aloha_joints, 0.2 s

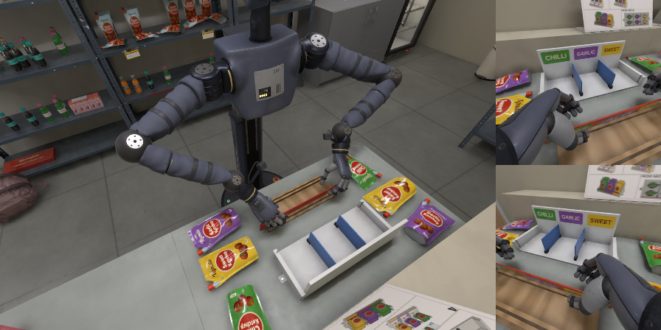R joints 83 62 -123 120 8 -24 123, 459 -149 895, -2 58 -82, 100 3 -1, 35, tips 15 22 124, 21 72 126, 4 72 125, -13 72 122, -28 74 109. L joints 64 52 -101 123 13 -44 117, 454 69 897, 1 -57 -82, -100 -3 1, 34, tips 15 -22 124, 21 -71 125, 4 -71 126, -13 -72 121, -27 -74 110. Torso joints 743. Base. Camera 817 -421 1658, -61 27 -75, 45 89 -5
[1.116, 0.908, -1.754, 2.150, 0.219, -0.767, 2.035, 0.36, 0.015, -0.022, 0.124, 0.021, -0.071, 0.125, 0.004, -0.071, 0.126, -0.013, -0.072, 0.121, -0.027, -0.074, 0.110, 1.456, 1.083, -2.146, 2.100, 0.143, -0.419, 2.148, 0.36, 0.015, 0.022, 0.124, 0.021, 0.072, 0.126, 0.004, 0.072, 0.125, -0.013, 0.072, 0.122, -0.028, 0.074, 0.109, 0.743, 0.000, 0.000, 0.000]

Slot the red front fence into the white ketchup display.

[1.083, 0.887, -1.776, 2.102, 0.163, -0.741, 2.065, 0.36, 0.015, -0.021, 0.124, 0.020, -0.071, 0.125, 0.004, -0.071, 0.126, -0.013, -0.072, 0.121, -0.027, -0.074, 0.110, 1.352, 1.066, -2.092, 2.051, 0.062, -0.408, 2.185, 0.36, 0.015, 0.022, 0.124, 0.021, 0.072, 0.125, 0.004, 0.072, 0.125, -0.013, 0.072, 0.122, -0.027, 0.074, 0.109, 0.744, 0.000, 0.000, 0.000]
